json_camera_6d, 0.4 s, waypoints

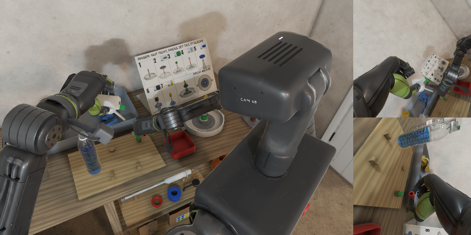R -138 65 1085, -10 19 98, -99 7 -11, 4, tips 18 33 106, 18 58 108, 7 45 64, -10 43 57, -22 41 51. L -164 -40 601, 9 20 98, -24 96 -18, 22, tips 19 -27 124, 22 -65 126, 4 -63 125, -11 -61 121, -27 -60 109. Base. Camera 1694, 1 -73 -68
{"right": {"position": [-0.138, 0.065, 1.085], "rotation": [0.090, 0.980, -0.178, -0.991, 0.071, -0.112], "gripper": 0.004, "thumb": [0.018, 0.033, 0.106], "index": [0.018, 0.058, 0.108], "middle": [0.007, 0.045, 0.064], "ring": [-0.010, 0.043, 0.057], "little": [-0.022, 0.041, 0.051]}, "left": {"position": [-0.164, -0.040, 0.601], "rotation": [0.968, 0.216, -0.130, -0.236, 0.955, -0.177], "gripper": 0.022, "thumb": [0.019, -0.027, 0.124], "index": [0.022, -0.065, 0.126], "middle": [0.004, -0.063, 0.125], "ring": [-0.011, -0.061, 0.121], "little": [-0.027, -0.060, 0.109]}, "base": [0.000, 0.000, 0.000]}

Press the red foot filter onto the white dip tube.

{"right": {"position": [-0.148, 0.043, 0.981], "rotation": [0.068, 0.848, -0.525, -0.997, 0.037, -0.071], "gripper": 0.000, "thumb": [0.018, 0.038, 0.103], "index": [0.019, 0.051, 0.105], "middle": [0.007, 0.045, 0.063], "ring": [-0.010, 0.043, 0.057], "little": [-0.021, 0.042, 0.051]}, "left": {"position": [-0.112, -0.041, 0.587], "rotation": [0.947, 0.321, -0.004, -0.311, 0.912, -0.267], "gripper": 0.007, "thumb": [0.019, -0.058, 0.112], "index": [0.020, -0.045, 0.119], "middle": [0.004, -0.055, 0.122], "ring": [-0.011, -0.057, 0.120], "little": [-0.027, -0.059, 0.109]}, "base": [0.000, 0.000, 0.000]}
